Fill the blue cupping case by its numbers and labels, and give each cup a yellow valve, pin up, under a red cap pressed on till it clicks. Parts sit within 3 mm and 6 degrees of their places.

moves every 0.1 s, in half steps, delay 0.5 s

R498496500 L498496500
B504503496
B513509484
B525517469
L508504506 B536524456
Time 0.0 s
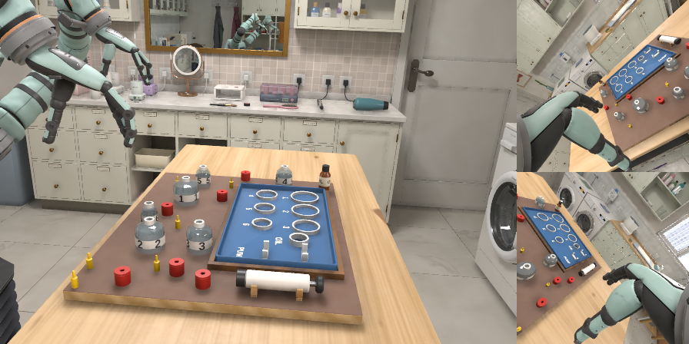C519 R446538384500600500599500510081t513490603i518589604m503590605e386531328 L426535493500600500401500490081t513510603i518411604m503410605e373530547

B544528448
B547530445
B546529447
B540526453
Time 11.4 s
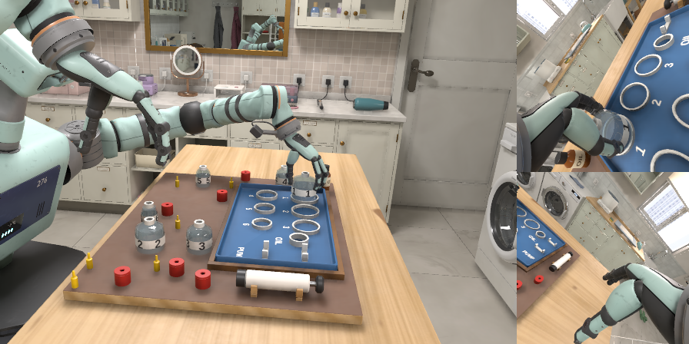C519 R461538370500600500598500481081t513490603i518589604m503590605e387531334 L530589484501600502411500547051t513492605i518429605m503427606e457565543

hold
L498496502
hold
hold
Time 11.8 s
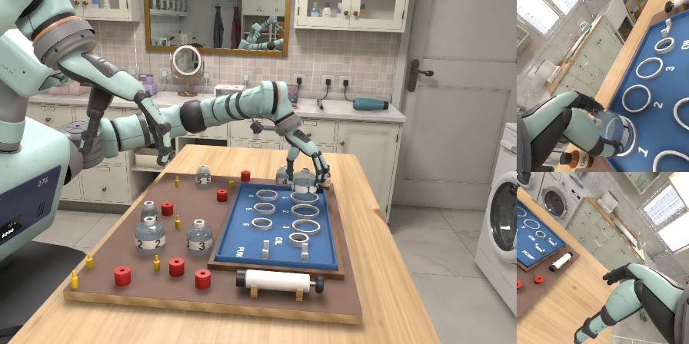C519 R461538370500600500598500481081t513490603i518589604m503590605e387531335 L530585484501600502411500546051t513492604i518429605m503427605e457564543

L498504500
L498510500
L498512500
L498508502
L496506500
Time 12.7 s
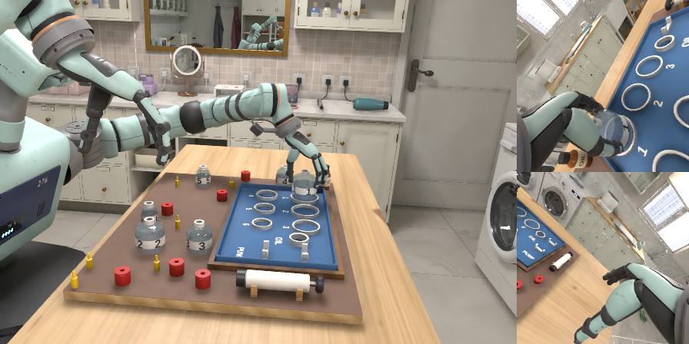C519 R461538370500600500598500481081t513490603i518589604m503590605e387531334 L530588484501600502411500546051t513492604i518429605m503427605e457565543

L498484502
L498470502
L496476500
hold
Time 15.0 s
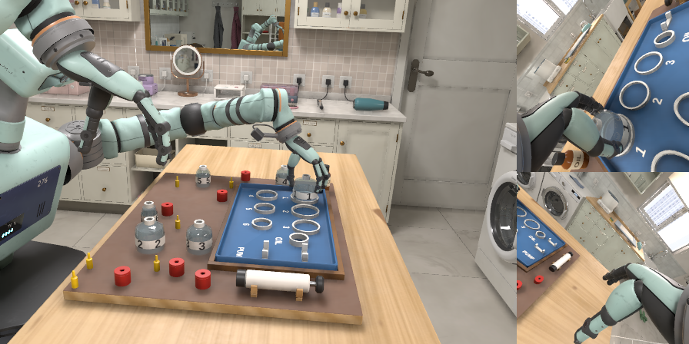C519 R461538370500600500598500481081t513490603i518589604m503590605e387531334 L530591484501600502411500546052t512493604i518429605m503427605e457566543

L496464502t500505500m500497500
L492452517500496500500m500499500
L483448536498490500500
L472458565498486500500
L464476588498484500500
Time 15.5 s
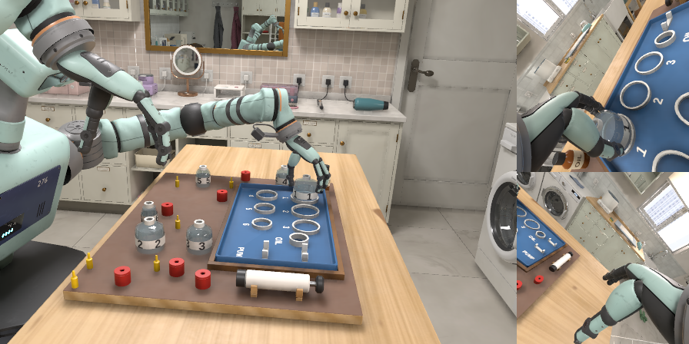C519 R461538370500600500598500481081t513490603i518589604m503590605e387531334 L531590484501600502411500546058t512495604i518425605m503424605e457565543

L461496598498482502500
L462510592498484502500
L474520563498488502500
L487526529500492502500
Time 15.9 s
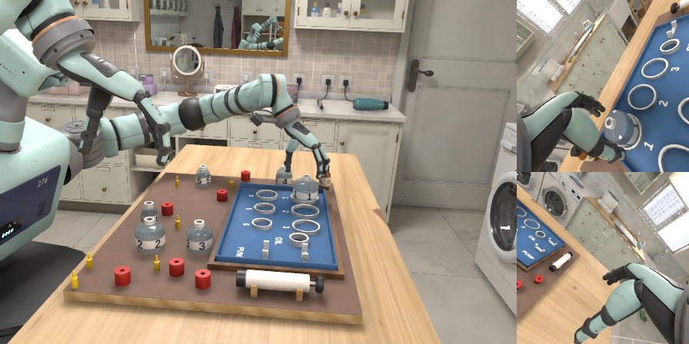C519 R461538370500600500598500481081t513490603i518589604m503590605e387531334 L528580490501600501409500542065t512499604i518422605m503421605e454561548

L495516511
L498502502500498500500
hold
hold
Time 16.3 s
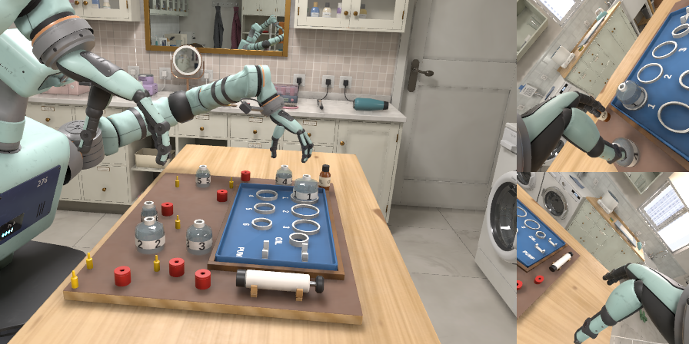C519 R461538371500600500598500481081t513490603i518589604m503590605e387531334 L521580509501600500405501531065t512499604i518422605m503422605e442561561

L498524500t500497500i500504500m500503500
L500550500t500495500i500506500m500505500
L500544500t500495500i500506500
L498526500t500495500i500506500m500505500
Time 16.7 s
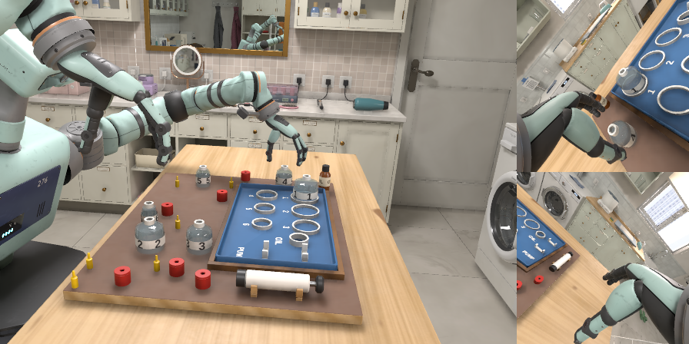C519 R461538370500600500598500481081t513490603i518589604m503590605e387531335 L520584512500600500404500528065t512499604i518422605m503422605e441561563

Lt500495500i500506500m500505500
Lt500495500i500505500m500505500
Lt500495500i500505500m500505500
Lt500496500i500505500m500505500
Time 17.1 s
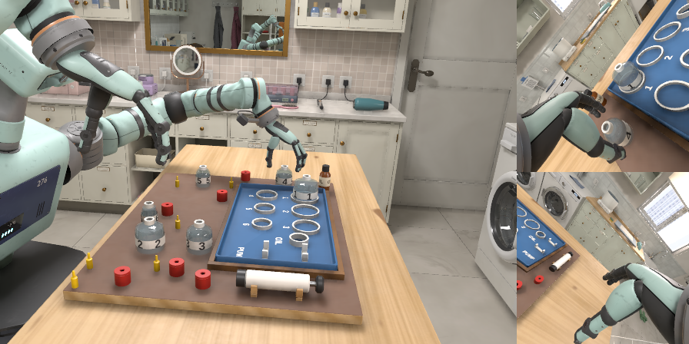C519 R461538370500600500598500481081t513490603i518589604m503590605e387531335 L520591512500600500404500528058t512496604i518426605m503425605e441564564

L498498500t500496500i500505500m500505500
Lt500496500i500505500m500506500
Lt500501500i500499500m500506500
L498494498i500499500m500506500
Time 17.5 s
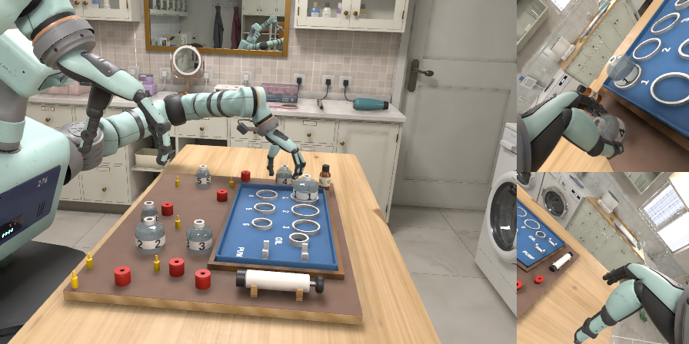C519 R461538370500600500598500481081t513490603i518589604m503590605e387531335 L520593512500600500404500528047t513491604i518433605m503431606e440564564

L498484498t501495499i500503499m500501499
L495472494t501488499i500507499m500501499
L485460473t500491499i500504500m500500499
L473456450
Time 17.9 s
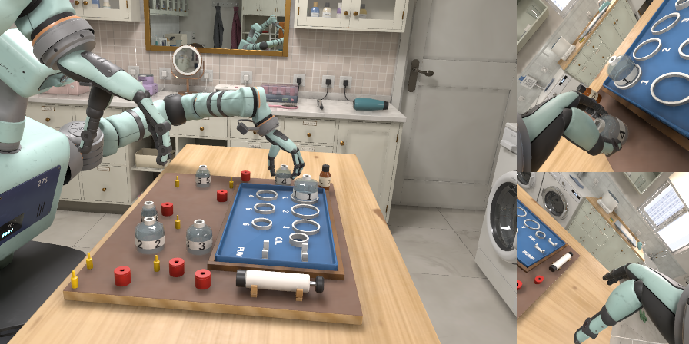C519 R461538370500600500598500481081t513490603i518589604m503590605e387531335 L520593512500600500404500528039t512488605i518437605m503437606e440564564

L465462431t500492499i499505499m500503499
L462474419t500491499i499507499
L462490421t500490499i500508499m500504499
L465504431t501488499m500504499e522490474
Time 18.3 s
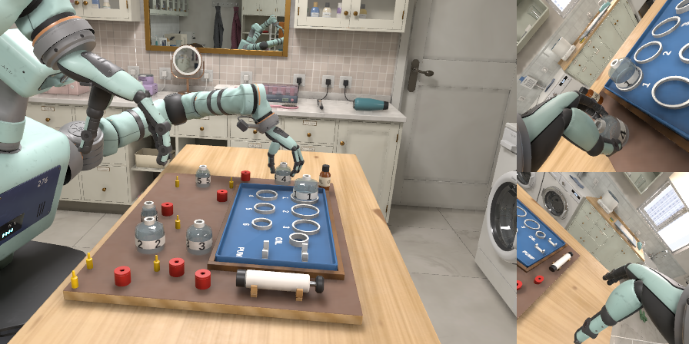C519 R461538370500600500598500481081t513490603i518589604m503590605e387531335 L520590511500600500404500528037t513487604i518438605m503437605e441563563

L476516456t501487498i500509498m501505499e514498483
L488520481
L495512494
Lm500504499
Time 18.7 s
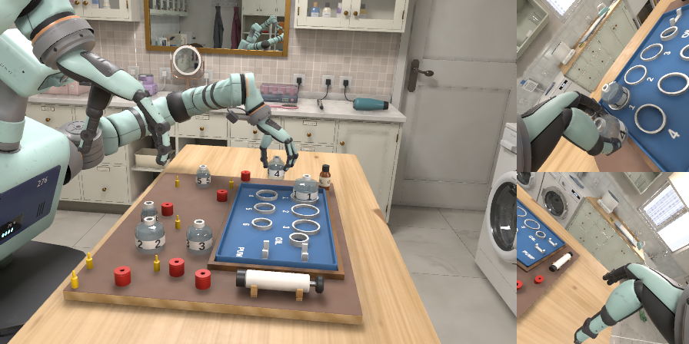C519 R461538370500600500598500481081t513490603i518589604m503590605e387531335 L512583495500600500404500528037t512487604i517437605m503437605e446560558

hold
hold
L498502502494500501500
L500508502490500503500
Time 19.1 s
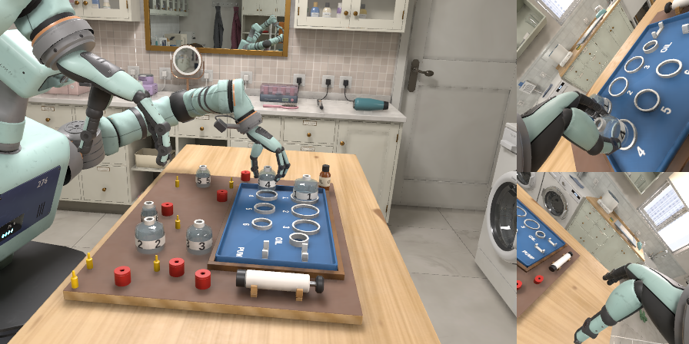C519 R461538370500600500598500481081t513490603i518589604m503590605e387531335 L509587487500600500404500528037t512487604i518438605m504437605e448560556

L500512502
L500512500498500500500
L498506500
L496504500
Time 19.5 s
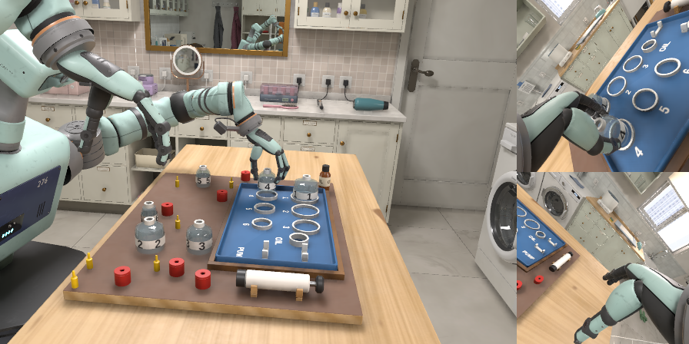C519 R461538370500600500598500481081t513490603i518589604m503590605e387531335 L509587487500600499404500528036t512487604i518438605m504437605e448560556

hold
L498498500
hold
hold
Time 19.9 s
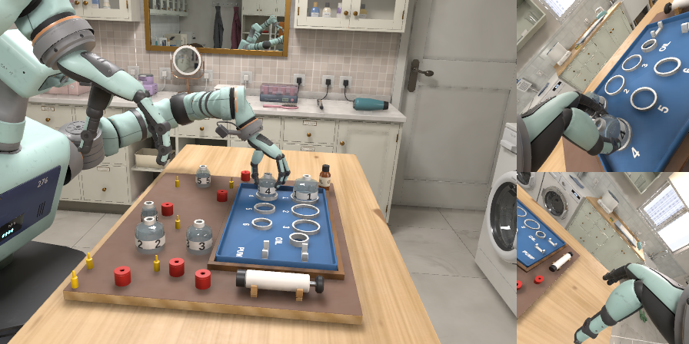C519 R461538370500600500598500481081t513490603i518589604m503590605e387531335 L509591487499600495404500528036t512487604i518438605m504437605e447562557

L498498500t501490499i499506499m500503499
Lt500497500i500502500m500501500
L498498500t500501500i500499500m500499500
Lt500501500i500499500
L498496500t500502500i500498500m500498500
L498490500t500502500i500498500m500497500
L498476500t500505500i500494500m500493500
L496464496t500509500i500489500m500489500
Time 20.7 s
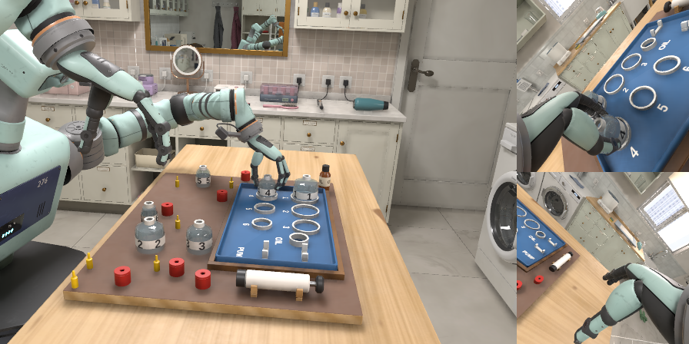C519 R461538370500600500598500481081t513490603i518589604m503590605e387531335 L509591487499600495404500528038t512488605i518437605m503437605e447562557

L488456483500508500500t501507500
L477454466500518500500
L464464437500526498500
L452480414502532498500
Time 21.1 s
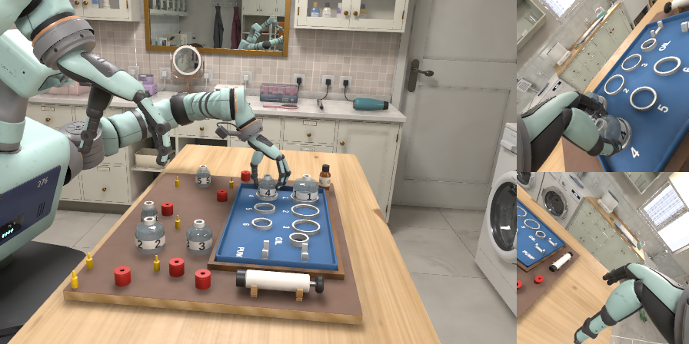C519 R461538370500600500598500481081t513490603i518589604m503590605e387531335 L509590487499600495404500528043t512490605i518435605m503434605e447562557

L447490405502534498500
L445496405502536500500
L445500405502536500500t500499500
L445498405500536498500
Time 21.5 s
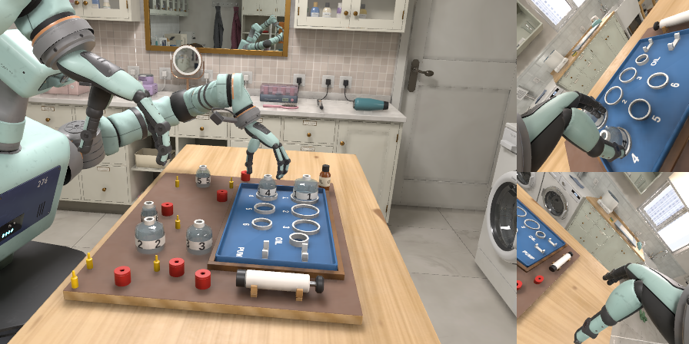C519 R461538370500600500598500481081t513490603i518589604m503590605e387531335 L504581479499600496408501539060t513497605i518425605m503424605e450559553

L445498405500536498500
L445500405500534500500
L447502407500534500500
L450504414500534498500
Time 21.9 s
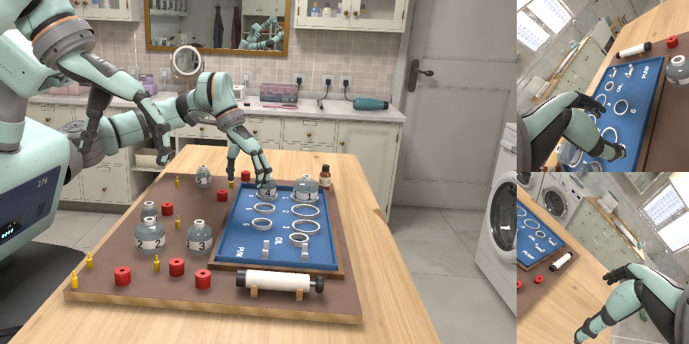C519 R461538370500600500598500481081t513490603i518589604m503590605e387531335 L493580458499600498422500562060t513498605i518425605m503424605e457558542

L462506435500526498500
L474508460500516500500
L486506483500508500500
hold
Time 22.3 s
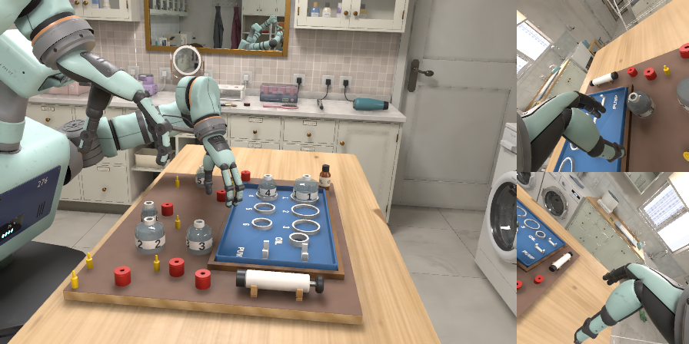C519 R461538370500600500598500481081t513490603i518589604m503590605e387531335 L481581436499600500441500581060t513497605i518425605m503424605e463559526

hold
L498496502
L498502502t500497500i500503500m500503500
L498526502t500495500i500505500m500505500
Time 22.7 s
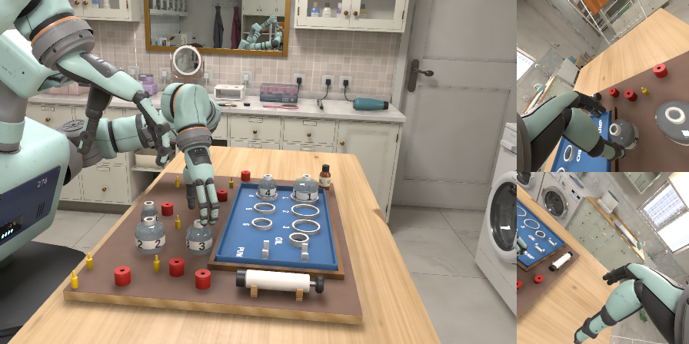C519 R461538370500600500598500481081t513490603i518589604m503590605e387531335 L476583426500600500453500588060t513497605i518425605m503424605e465560517

L498548504i500505500m500505500
L498544504t500495500i500505500m500505500
L498526504t500496500i500505500m500505500
L498510502t500496500i500505500m500505500
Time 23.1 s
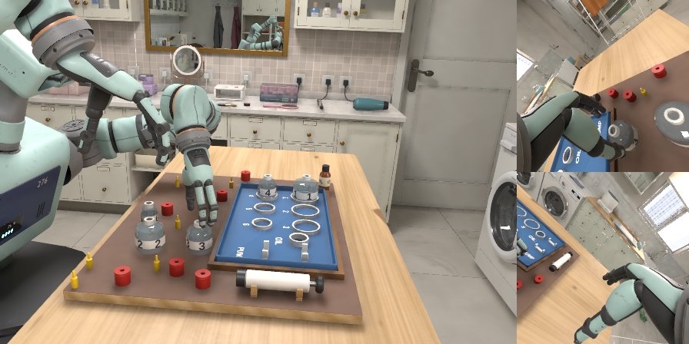C519 R461538370500600500598500481081t513490603i518589604m503590605e387531335 L476584426500600500453500588059t513496605i518425605m503425605e465561518

Lt499496500i500505500m500505500
Lt500501500i499500500m500505500
L498496502t500498500i500501500m500501500
L500482502t501492499i500504499m500501499
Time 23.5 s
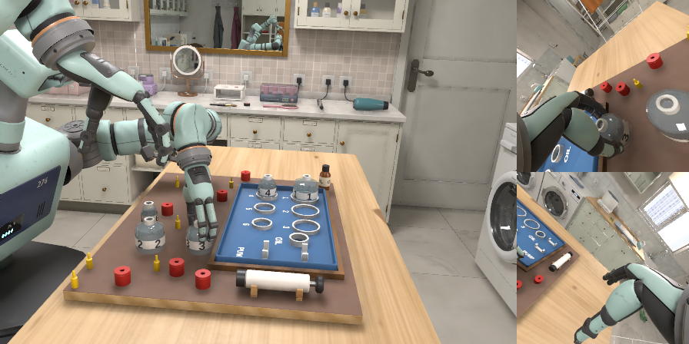C519 R461538370500600500598500481081t513490603i518589604m503590605e387531335 L476593426500600500453500588047t513491605i518432605m503431605e466566519

L504466504500496500500t501485498i500508499m500503499
L525456514500492500500t501485498i500509499
L552454523500490500500t500485498i499510499m500506499
L573466531498488500500
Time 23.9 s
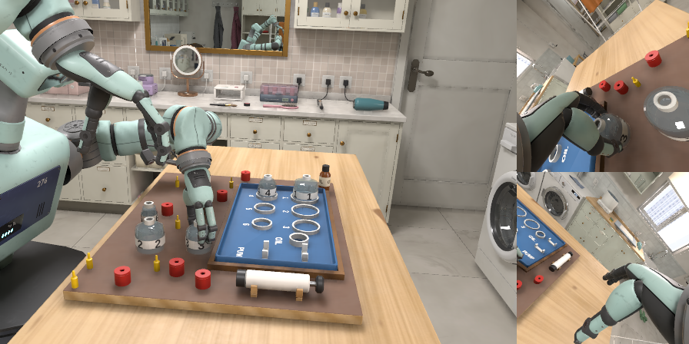C519 R461538370500600500598500481081t513490603i518589604m503590605e387531335 L476593426500600500453500588044t513491605i518434605m503435606e466566519

L588482536500484498500
L592494540500484498500
L592500538500486498500
L592502538500486498500
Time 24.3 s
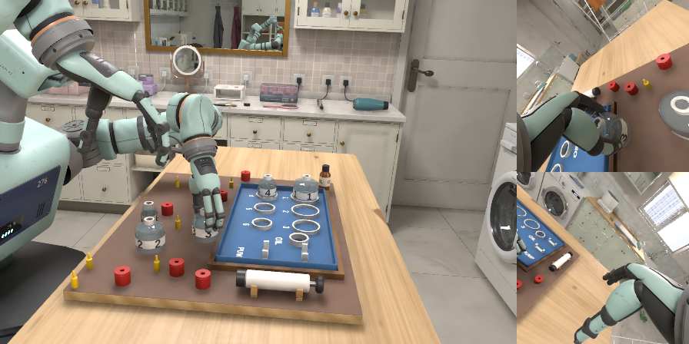C519 R461538370500600500598500481081t513490603i518589604m503590605e387531335 L480586428500600500450500586042t513488604i518434605m503434605e465563519

L592504538500484498500
L590508536500484498500
L582510535500486498500
L561510524500490498500
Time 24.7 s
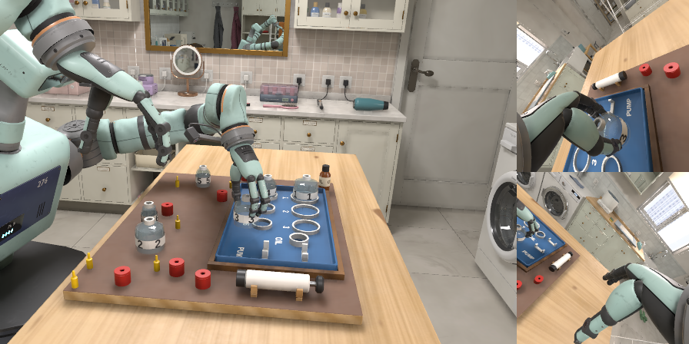C519 R461538370500600500598500481081t513490603i518589604m503590605e387531335 L502583436499600500440500580041t512489604i517435605m503435605e465563521

L536508515500494498500
L515504509
hold
hold
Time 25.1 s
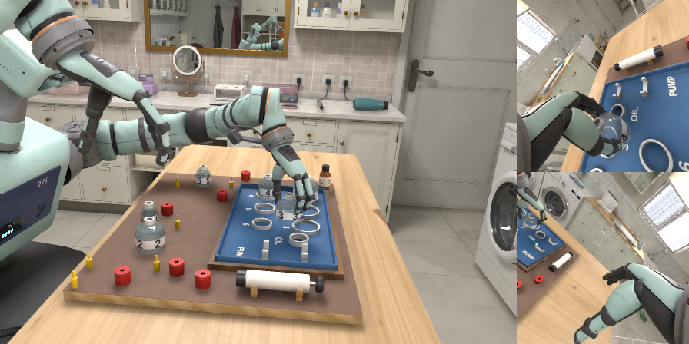C519 R461538370500600500598500481081t513490603i518589604m503590605e387531334 L520585443499600500432500573041t512489604i517435605m503435605e465565519

hold
L498504498
L498508498
L498510500
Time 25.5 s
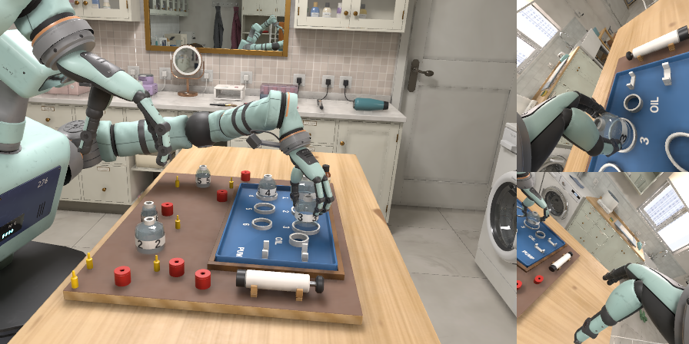C519 R461538370500600500598500481081t513490603i518589604m503590605e387531334 L528587446500600499429500571041t512489604i517435605m503435605e466566516

L496510502
L496506502t502486498
L498504502
hold
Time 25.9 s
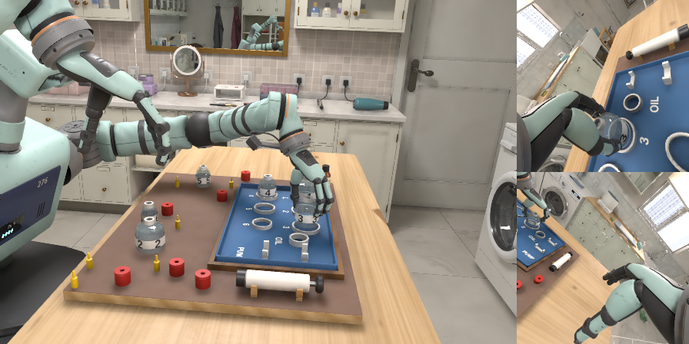C519 R461538370500600500598500481081t513490603i518589604m503590605e387531334 L528588446500600500429500571041t512489604i517435605m503435605e466567516

hold
hold
hold
hold
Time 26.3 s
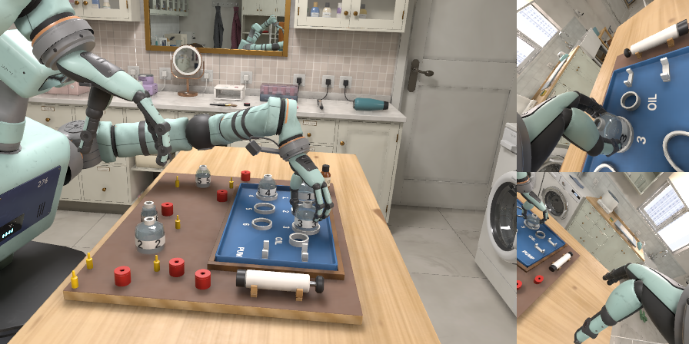C519 R461538370500600500598500481081t513490603i518589604m503590605e387531335 L528591446500600499429500571041t513489604i517435605m503435605e466569517

L496496502
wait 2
L496498502t500489499i500507499m500504499
Lt500496500i500502500m500501500
L498498502t500501500i500499500m500499500
Lt500501500
L496494500t500502500i500498500m500498500
L496490500t500502500i500498500m500497500
L498476502t500505500i500494500m500493500
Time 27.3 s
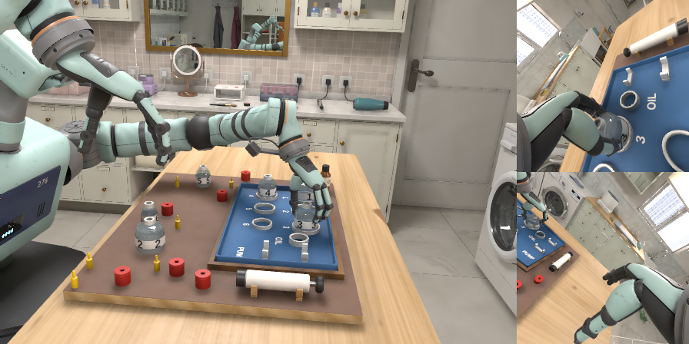C519 R461538370500600500598500481081t513490603i518589604m503590605e387531334 L527591446500600500429500571042t513489604i517435605m503435605e466569517

L494462503t500504500
L480446502500502500500t500502500
L460438504500506500500
L430450503500508500500m501500500
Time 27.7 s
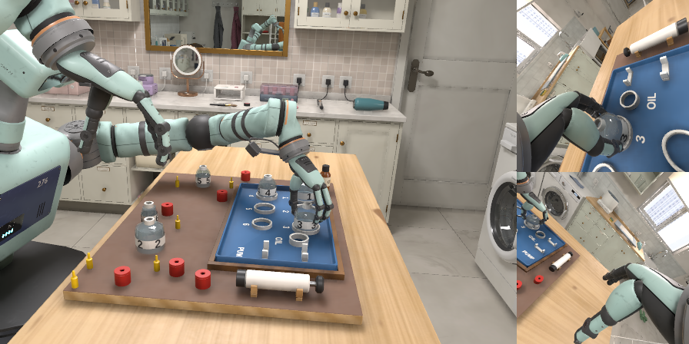C519 R461538370500600500598500481081t513490603i518589604m503590605e387531335 L527591446500600500429500571046t513491604i518433605m503433605e466568517

L404472505500510500500
L392490506500512500500
L388500506500512502500
L388506505500512504500
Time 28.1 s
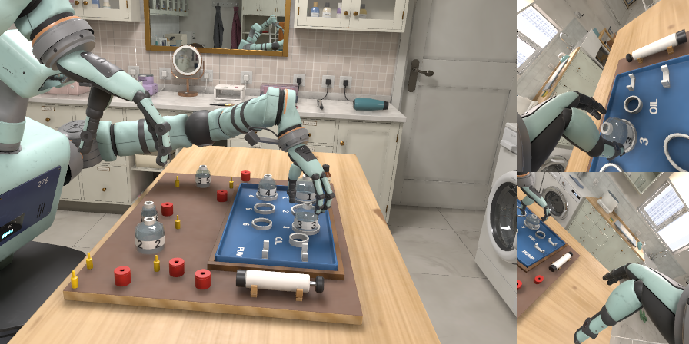C519 R461538370500600500598500481081t513490603i518589604m503590605e387531335 L525582446500600500430500572055t513495605i518427605m503427605e465563518

L388508505500512504500
L388510505500512502500
L388510505500512502500
L388508505500512502500
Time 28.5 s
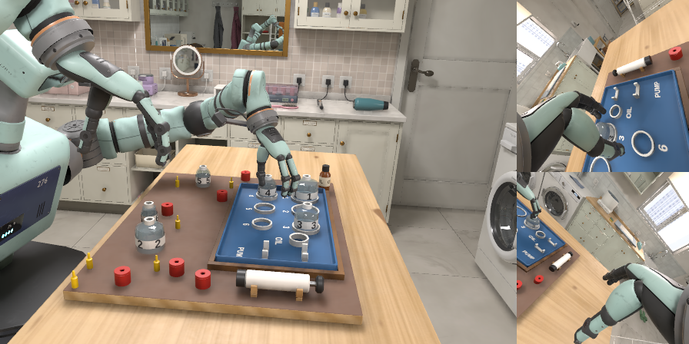C519 R461538370500600500598500481081t513490603i518589604m503590605e387531334 L507577447501600500435501576055t513495604i518427605m504427605e463561527

L388508505500512502500
L390510504500512504500
L398512504500510504500
L422514503500508502500
